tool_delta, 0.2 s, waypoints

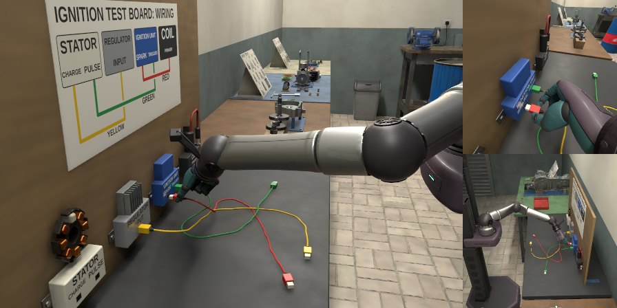R -127 443 972, -55 83 13, 23 -1 97, 5, tips 16 33 124, 16 61 125, 7 45 63, -10 43 56, -22 42 51. Base. Camera 515, 0 32 95, 100 0 0

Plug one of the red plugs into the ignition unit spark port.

R505501502500500500495t500506498i501493498m500500500r500499500l500500500 B500500500
